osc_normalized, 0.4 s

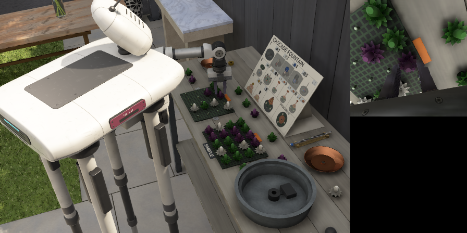R 719 64 872, 0 -1 -100, 69 -72 0, 30. Base. Camera -524 -981 1959, 53 60 -60, 69 -72 -10

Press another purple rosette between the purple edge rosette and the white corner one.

[-0.012, -0.204, 0.138, -0.004, 0.002, 0.090, 0.45, 0.000, 0.000, 0.000]
